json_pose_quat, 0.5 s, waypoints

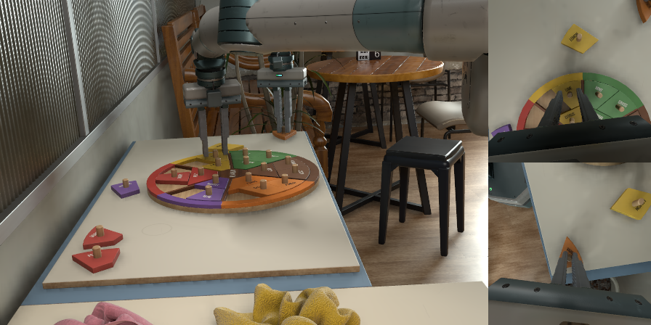R 576 -473 799, 0 0 -100, 100 -2 0, 12. L 681 -192 813, 6 -11 -99, -88 -47 0, 35. Base. Camera 192 1116 1198, 29 -91 -29, -96 -29 -6
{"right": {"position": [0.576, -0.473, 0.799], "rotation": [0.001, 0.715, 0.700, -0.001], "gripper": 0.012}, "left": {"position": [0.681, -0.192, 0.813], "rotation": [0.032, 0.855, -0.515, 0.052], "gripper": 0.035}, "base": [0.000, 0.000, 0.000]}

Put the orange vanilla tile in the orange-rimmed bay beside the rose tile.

{"right": {"position": [0.571, -0.387, 0.856], "rotation": [-0.001, 0.628, 0.778, -0.003], "gripper": 0.000}, "left": {"position": [0.690, -0.118, 0.854], "rotation": [0.032, 0.773, -0.632, 0.040]}}
